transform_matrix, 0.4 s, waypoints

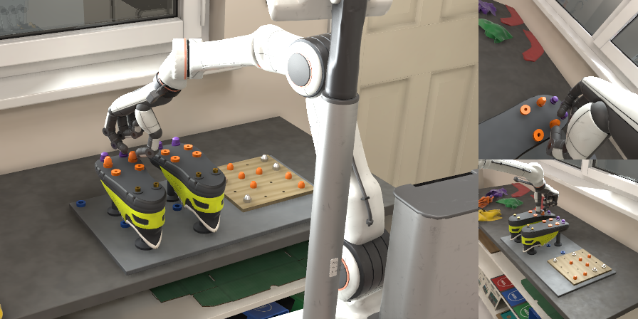R 683 205 169, 1 0 -100, 82 57 1, 11, tips 24 43 155, 25 88 157, 9 63 92, -14 59 82, -31 58 74. Base. Camera -916 758 981, 80 -42 -44, -45 -89 4
matrix: -0.572 0.820 0.005 0.683 0.820 0.572 0.005 0.205 0.001 0.007 -1.000 0.169; gripper: 0.011; thumb: 0.024 0.043 0.155; index: 0.025 0.088 0.157; middle: 0.009 0.063 0.092; ring: -0.014 0.059 0.082; little: -0.031 0.058 0.074
base: 0.000 0.000 0.000

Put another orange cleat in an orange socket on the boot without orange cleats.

matrix: -0.572 0.820 0.004 0.683 0.820 0.572 0.004 0.157 0.001 0.006 -1.000 0.193; gripper: 0.013; thumb: 0.024 0.042 0.154; index: 0.025 0.091 0.157; middle: 0.009 0.062 0.103; ring: -0.014 0.058 0.091; little: -0.030 0.056 0.082
